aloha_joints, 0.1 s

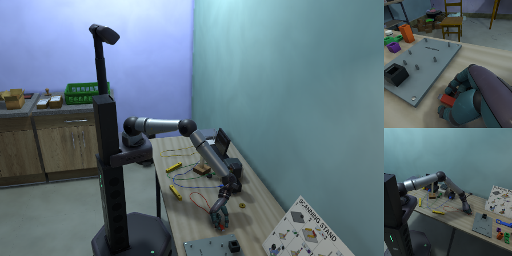R joints 52 80 -9 52 127 -61 -4, 278 -647 17, -4 -66 -75, -100 6 0, 14, tips 15 26 125, 15 67 126, 7 43 74, -10 40 66, -21 39 59. Torso joints 675. Base. Camera -430 -1578 1096, 44 79 -43, 88 -48 2
[0.907, 1.393, -0.163, 0.901, 2.223, -1.057, -0.063, 0.14, 0.015, 0.026, 0.125, 0.015, 0.067, 0.126, 0.007, 0.043, 0.074, -0.010, 0.040, 0.066, -0.021, 0.039, 0.059, 0.675, 0.000, 0.000, 0.000]

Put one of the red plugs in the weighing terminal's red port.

[0.894, 1.385, -0.165, 0.931, 2.218, -1.049, -0.040, 0.14, 0.015, 0.027, 0.124, 0.015, 0.066, 0.125, 0.007, 0.043, 0.073, -0.010, 0.040, 0.066, -0.021, 0.039, 0.059, 0.675, 0.000, 0.000, 0.000]
